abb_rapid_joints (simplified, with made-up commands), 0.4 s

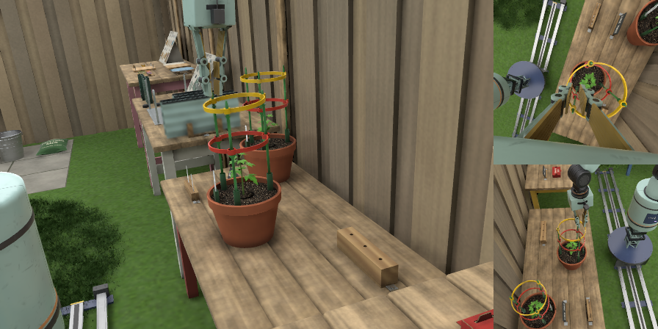R joints 63 29 109 3 45 103, 346 -608 486, 0 6 -100, 20 -98 -6, 19. Torso joints 149. Base. Camera -845 -318 699, 90 -28 -35, -32 -94 -8
MoveAbsJ [63.4,29.1,108.9,2.6,45.1,103.4], v10, fine, tool0;
g_MoveTo 19.1;
Set_torso [149.2];
Set_base [0.0,0.0,0.0];

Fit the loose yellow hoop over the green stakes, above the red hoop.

MoveAbsJ [64.2,30.9,104.2,0.5,47.2,86.9], v150, fine, tool0;
